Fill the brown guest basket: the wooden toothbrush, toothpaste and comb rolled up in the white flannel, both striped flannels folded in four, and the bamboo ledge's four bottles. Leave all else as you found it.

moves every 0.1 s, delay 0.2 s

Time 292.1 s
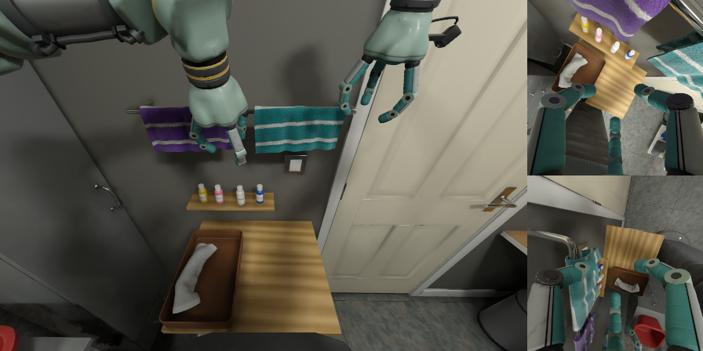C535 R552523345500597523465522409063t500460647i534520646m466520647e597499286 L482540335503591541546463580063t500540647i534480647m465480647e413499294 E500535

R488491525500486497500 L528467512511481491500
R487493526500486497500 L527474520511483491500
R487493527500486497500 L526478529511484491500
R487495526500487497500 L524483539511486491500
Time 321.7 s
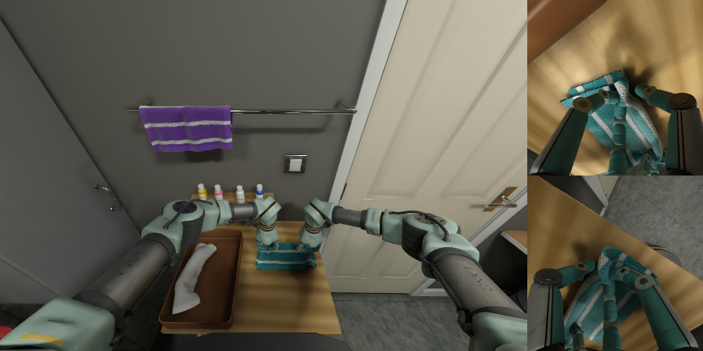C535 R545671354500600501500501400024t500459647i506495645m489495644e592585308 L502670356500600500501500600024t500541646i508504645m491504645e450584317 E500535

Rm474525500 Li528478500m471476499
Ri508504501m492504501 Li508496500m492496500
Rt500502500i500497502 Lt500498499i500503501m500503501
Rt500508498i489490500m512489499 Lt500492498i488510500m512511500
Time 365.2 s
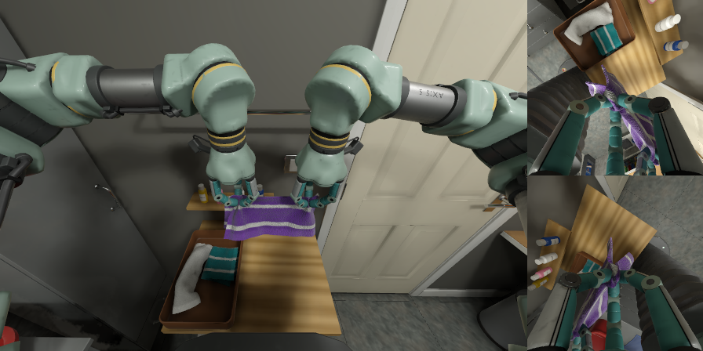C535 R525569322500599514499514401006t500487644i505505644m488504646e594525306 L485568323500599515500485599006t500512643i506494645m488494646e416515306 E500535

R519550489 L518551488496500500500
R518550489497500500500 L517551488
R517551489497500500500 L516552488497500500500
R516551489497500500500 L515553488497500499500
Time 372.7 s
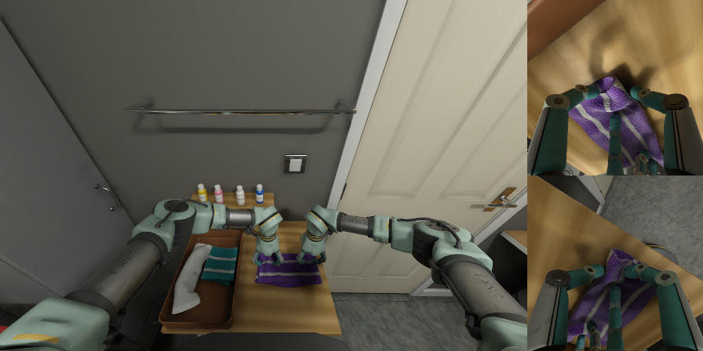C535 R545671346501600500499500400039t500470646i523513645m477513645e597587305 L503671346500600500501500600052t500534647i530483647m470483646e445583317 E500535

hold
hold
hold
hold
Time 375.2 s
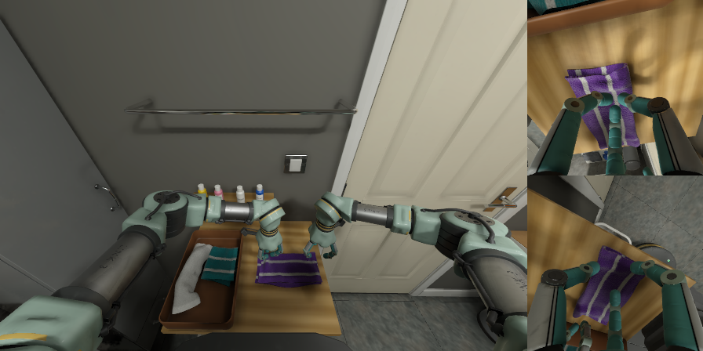C535 R551654344500600502495502400051t500466647i529517646m471517647e604578303 L504660345500600504464496593011t500513646i511494645m488493645e441577319 E500535

R542475486502507500500 L515495494502475499500m495497503
R543476485502507500500 L515496494502476498500
R543478485502507500500 L515498495502476498500
R542480484502507500500 L515498495502475498500
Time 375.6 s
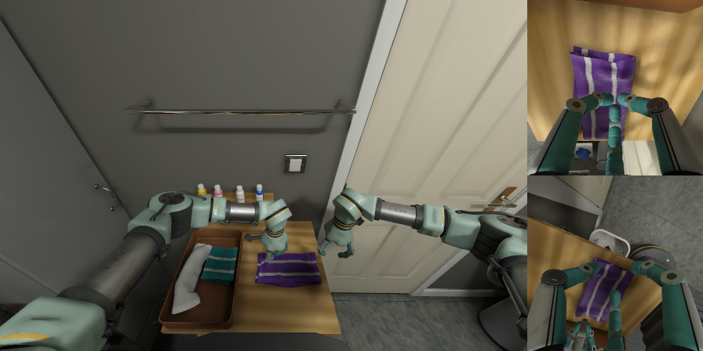C535 R563647341500600504488504401051t500466647i529517646m471517647e614573296 L509658343500600506441495581010t500514646i511494646m489494646e444578319 E500535

R540481484501508500500 L517499495502475498500
R538482483501510501500 L519500495502475497500
R537482482501511501500 L519501495502476497500
R536483480501512501500 L521501495502476497500
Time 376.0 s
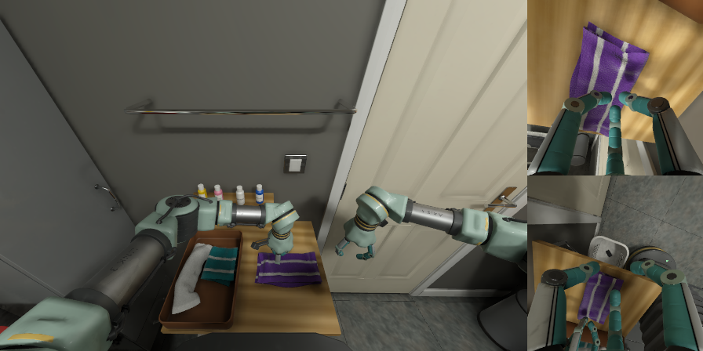C535 R576641337501600506480506402051t500466647i529517646m471517647e624569287 L514658342500600508422495563013t500515647i513493646m487493646e448580318 E500535

R536484478501512501500 L522501495502476498500
R536485477501513500500 L522502494501475498500
R536486476501513501500 L523503494501475498500
R536487475501513500500 L524503494501475497500
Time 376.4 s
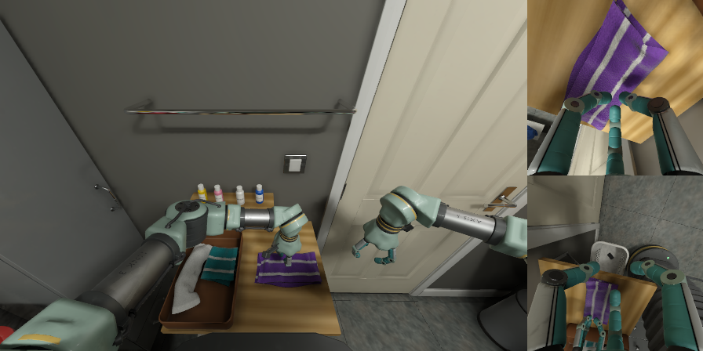C535 R587637331500600507468507405051t500466647i529517646m471517647e632566276 L520658341500600510409496541013t500515647i513493646m487493646e453583317 E500535

R533488475501512501500 L524505495502477497500
R530490476501511500500 L523505495502479497500
R525492480501509501500 L519504496502483498500
R519493484501506500500 L514503497501486499500
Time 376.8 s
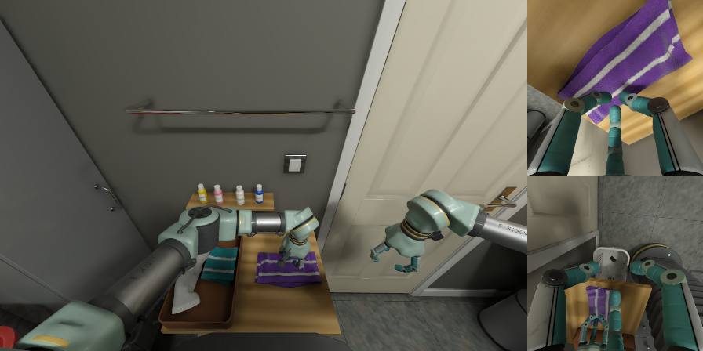C535 R598633325500600508456508411051t500466647i529517646m471517647e638563264 L528660340500599511401498516013t500515647i513493646m487493646e460587315 E500535

R512495489500504500500 L509502498
R505497494500502500500
R501498497
hold
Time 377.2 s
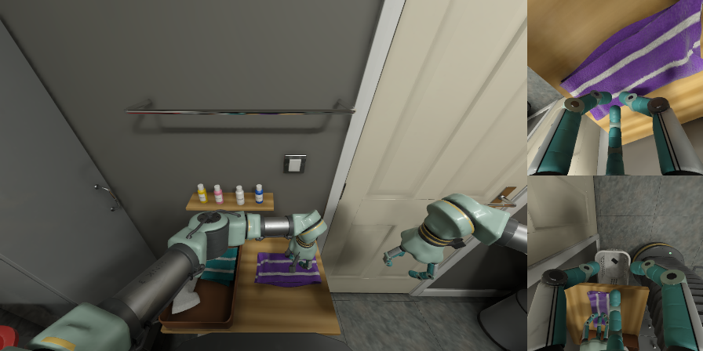C535 R605632321500600509449508414051t500466647i529517646m471517647e641562257 L533662341500599512400499502013t500515647i513493646m487493646e466589315 E500535

hold
Lt500506498i498501500m503501500
Lt500510502
Lt500515504
Lt500515503m501501500
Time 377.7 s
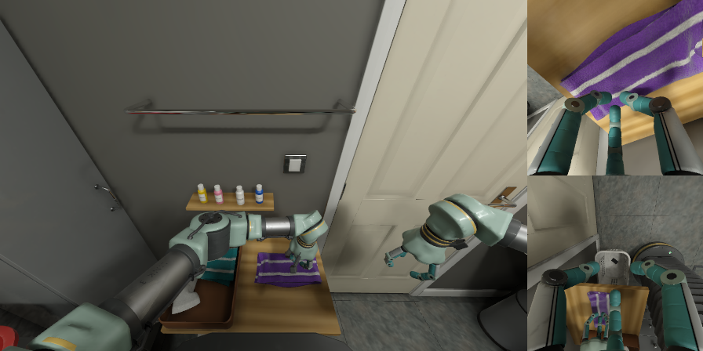C535 R605631320500600509449508414051t500466647i529517646m471517647e641561255 L533662340500599512400499501014t500518646i512493646m488493646e466589313 E500535

Lt500515502
Lt500515501
Lt500515501
Lt500515500
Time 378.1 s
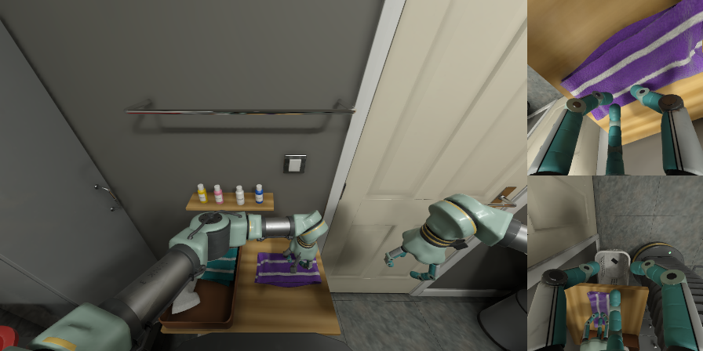C535 R605632320500600509449508414051t500466647i529517646m471517647e641561255 L533662340500599512400499501025t500537650i511494646m490494646e466589313 E500535

Lt500514499
Lt500513498
Lt500512497
Lt500511497
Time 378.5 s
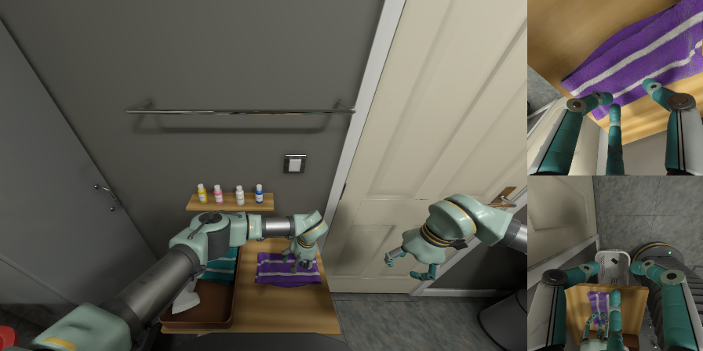C535 R605632320500600509449508414051t500466647i529517646m471517647e641561255 L533662340500599512400499501037t500555650i511494646m490494646e466589313 E500535

Lt500508498
Lt500505499
L498499498t500501499
L499505497t500499500
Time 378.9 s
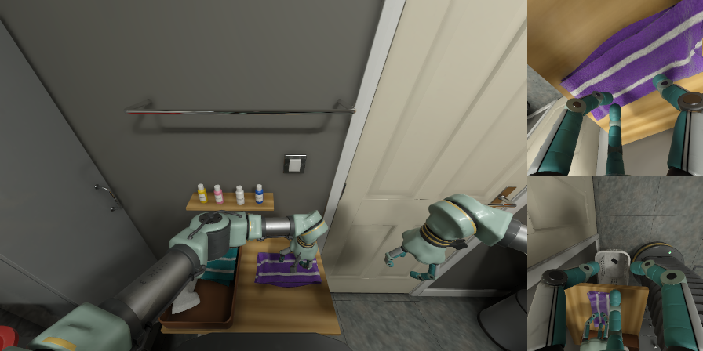C535 R605631320500600509449508414051t500466647i529517646m471517647e641561255 L533662340500599512400499501045t500568647i511494646m490494646e466589313 E500535

L499512497t500499500
L499519496
L499522496
L499522496
L499521495
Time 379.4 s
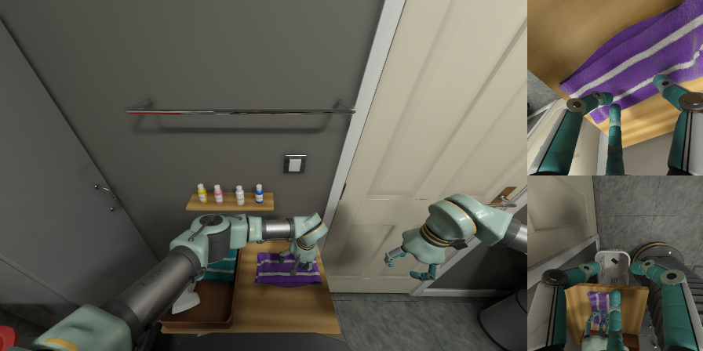C535 R605631320500600509449508414051t500466647i529517646m471517647e641561255 L533665339500599512400499501045t500568647i511494646m490494646e467591312 E500535

L499515496
hold
hold
hold
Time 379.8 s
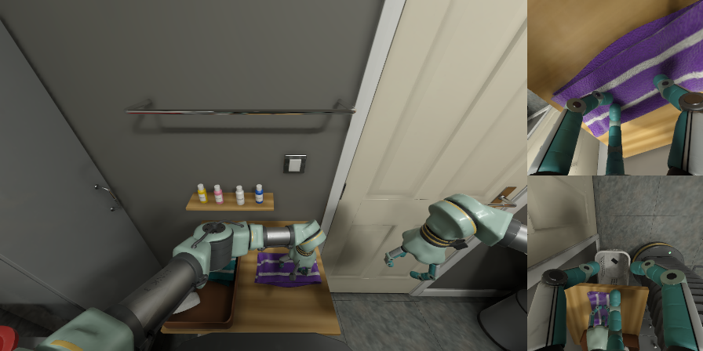C535 R605632320500600509449508414051t500466647i529517646m471517647e641561255 L533671338499599512400499501045t500568647i511494646m490494646e468595310 E500535

Lt500487500
Lt500472500
Lt500483504
Lt500482502
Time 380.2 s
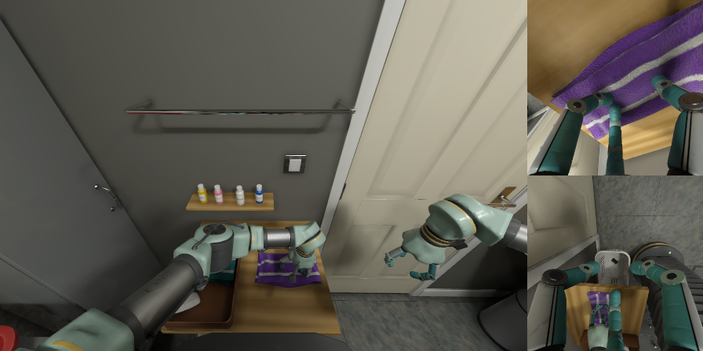C535 R605631320500600509449508414051t500466647i529517646m471517647e641561255 L533672338500599512400499501040t500561647i509494646m490494646e468595310 E500535

Lt500483501
Lt500479499
L499501499500500499500t500480498
Lt500481497
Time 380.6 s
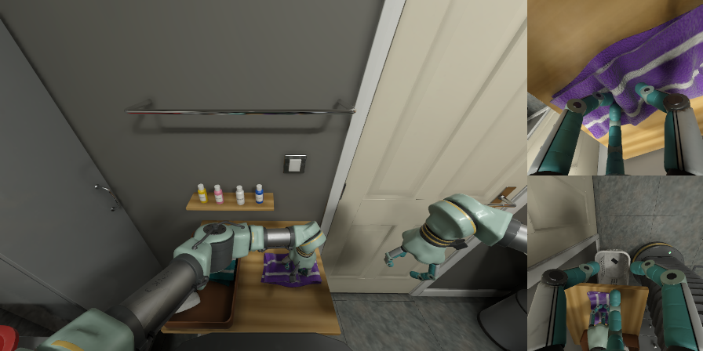C535 R605631320500600509449508414051t500466647i529517646m471517647e641562256 L533672338499599512400499501025t500538649i509494646m490494646e468595310 E500535

Lt500481496
Lt500482495
Lt500482495
Lt500481493
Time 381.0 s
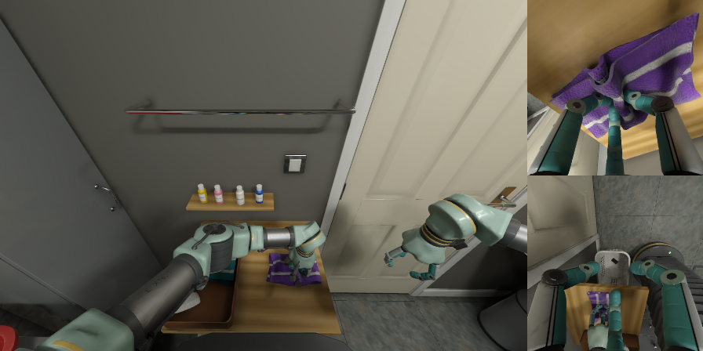C535 R605631320500600509449508414051t500466647i529517646m471517647e641562256 L533672338500599512400499501013t500519648i510493646m490493646e468595310 E500535

Lt500482493
hold
Lt500485493
hold
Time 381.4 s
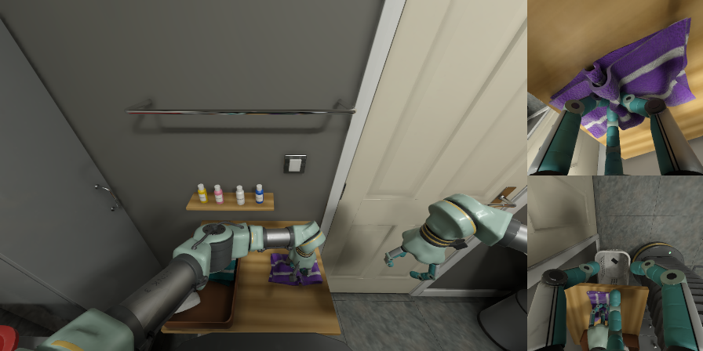C535 R605631320500600509449508414051t500466647i529517646m471517647e641562256 L533672338500599512400500501011t500512647i510489646m491490647e468595310 E500535

L499498498
L499495498
L499490498
L498484497
L497479496
L495475494
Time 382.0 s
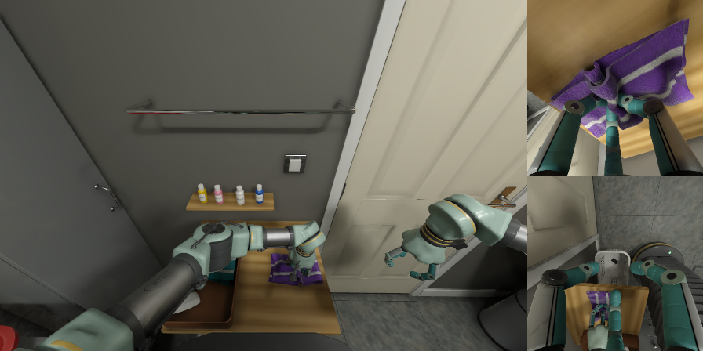C535 R605632320500600509449508414051t500466647i529517646m471517647e641562256 L533671338500599512400500501010t500510646i510488647m491489647e467595310 E500535

L493470492
L490465488e486478512
L486461485e482476513
L482459481e479473514
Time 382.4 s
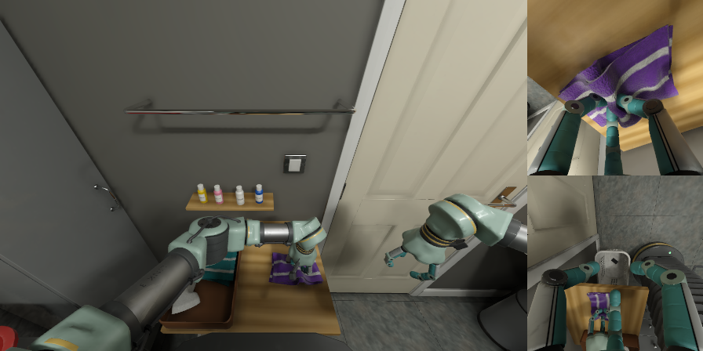C535 R605632321500600509449508414051t500466647i529517646m471517647e641562256 L532665338500599512400500501010t500509646i510488647m490489647e465592314 E500535

L478461478
L475466477
L473473477
L472480478
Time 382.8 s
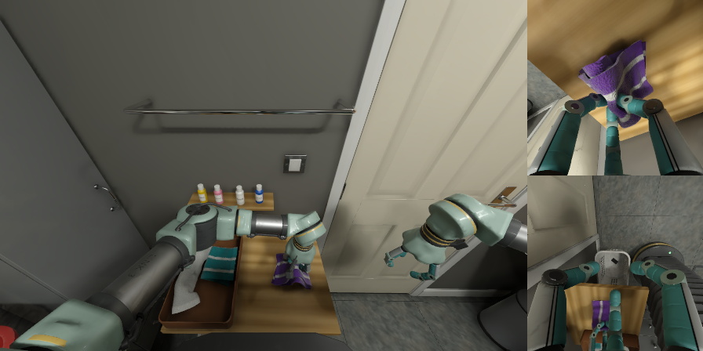C535 R605631320500600509449508414051t500466647i529517646m471517647e641561255 L528653332500599513400500501010t500509646i510488647m490489647e458584317 E500535

L470485478
L467489478
L464491478
L461492478
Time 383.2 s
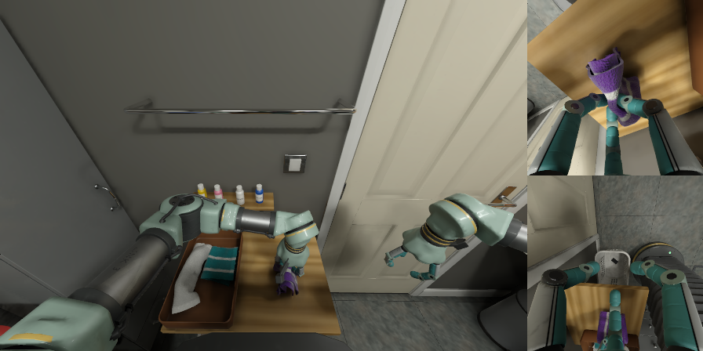C535 R605631320500600509449508414051t500466647i529517646m471517647e641561255 L520646326500599513400500501010t500509646i510488647m490489647e450579319 E500535

L461493478
L462494479
L467496482
L474497486
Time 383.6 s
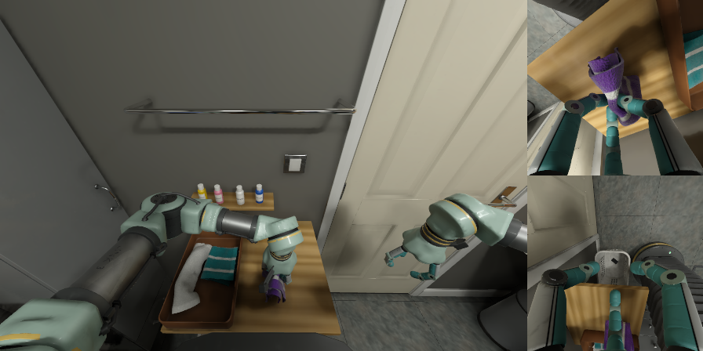C535 R605631320500600509449508414051t500466647i529517646m471517647e641561255 L510644320500599513400500501010t500509646i510488647m490489647e439578319 E500535

L483499491
L490499495
hold
hold
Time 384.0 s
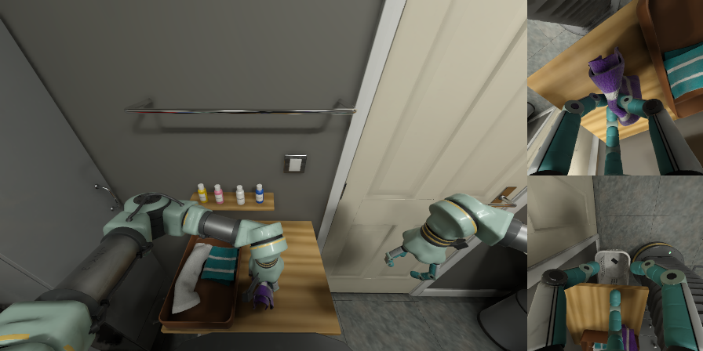C535 R605631320500600509449508414051t500466647i529517646m471517647e641561255 L500643315500599512400500501010t500509646i510488647m490489647e431578318 E500535

hold
hold
hold
L499499499
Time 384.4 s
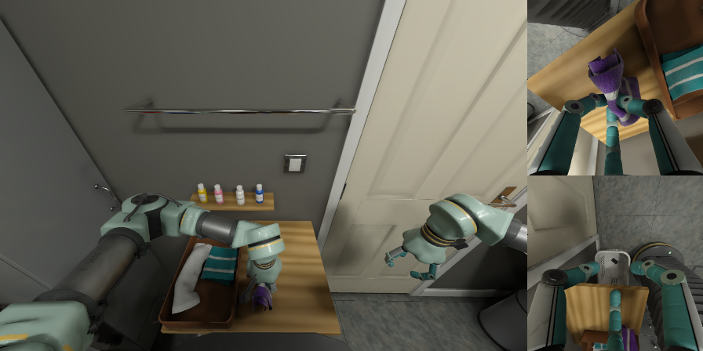C535 R605631320500600509449508414051t500466647i529517646m471517647e641561255 L499643314500599512400500501010t500509646i510488647m490489647e430578318 E500535

hold
hold
hold
hold
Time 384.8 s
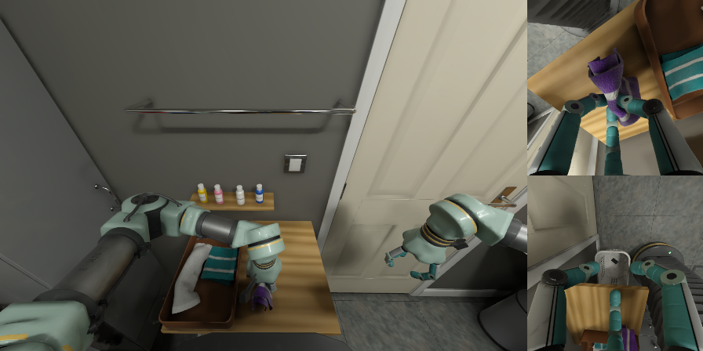C535 R605631320500600509449508414051t500466647i529517646m471517647e641561255 L499643314500599512400500501010t500509646i510488647m490489647e430578318 E500535

hold
hold
hold
L498499498
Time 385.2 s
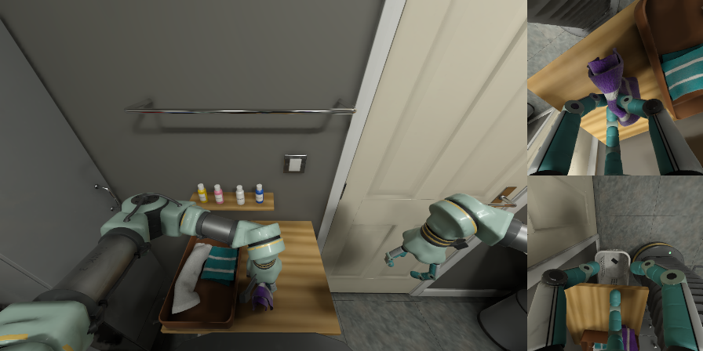C535 R605631320500600509449508414051t500466647i529517646m471517647e641561255 L499643314500599512400500501010t500509646i510488647m490489647e430578318 E500535

L494500498
L489502498
L481504498
L475505497
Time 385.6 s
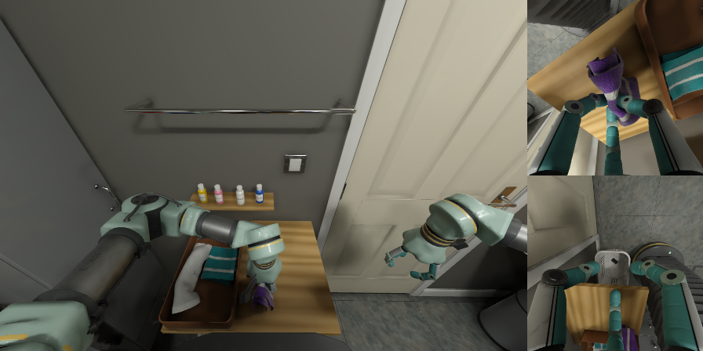C535 R605631320500600509449508414051t500466647i529517646m471517647e641561255 L499643314500599512400500501010t500509646i510488647m490489647e430578318 E500535

L471506497
L469506497
L468506497
L468507497
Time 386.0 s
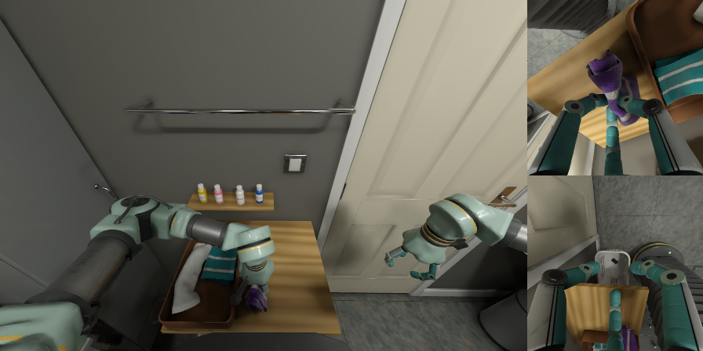C535 R605631320500600509449508414051t500466647i529517646m471517647e641561255 L493645314500599512400500501010t500509646i510488647m490489647e424579316 E500535

L468507498
L468507499
L468506499
L468507499
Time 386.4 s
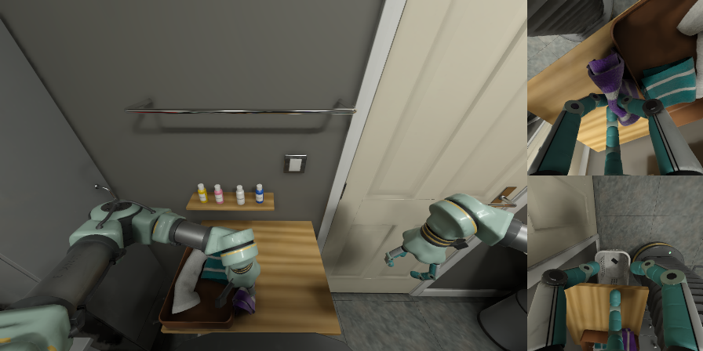C535 R605631320500600509449508414051t500466647i529517646m471517647e641561255 L485647313500599512400500501010t500509646i510488647m490489647e414580313 E500535

L468507499
L469508499e470499485
L469508499e472498485
L469509499
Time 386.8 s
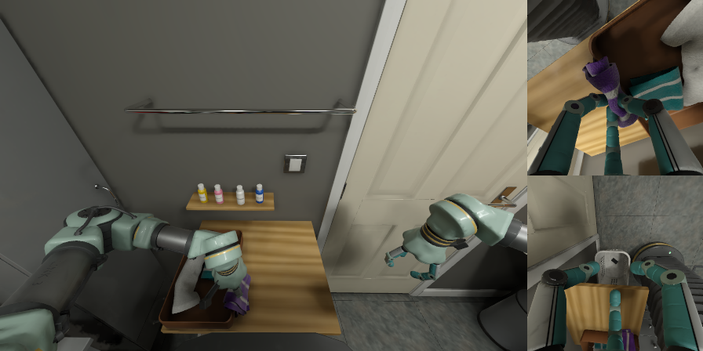C535 R605631320500600509449508414051t500466647i529517646m471517647e641561255 L474650313500599512400500501010t500509646i510488647m490489647e405581309 E500535

L469510499
L469512499
L470513499
L471515500
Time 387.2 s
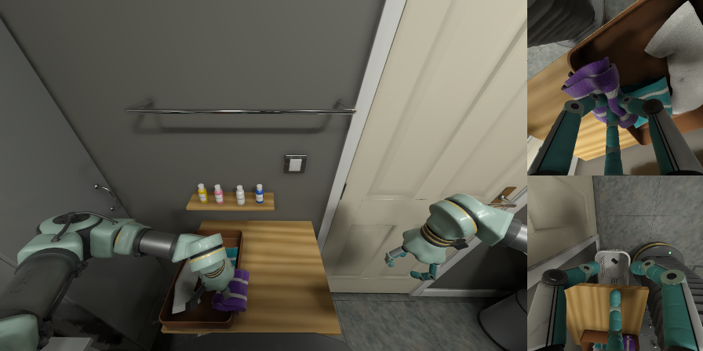C535 R605631320500600509449508414051t500466647i529517646m471517647e641561255 L465653313500599512400500501010t500509646i510488647m490489647e396580304 E500535

L472517499
L474518499
L478519499
L482520499
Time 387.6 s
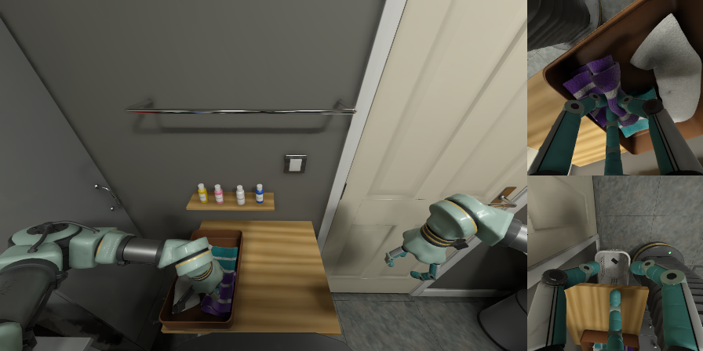C535 R605631320500600509449508414051t500466647i529517646m471517647e642561255 L457657313500599512400500501010t500509646i510488647m490489647e389582298 E500535

L488518500
L492515499e498505496
L495509499
hold
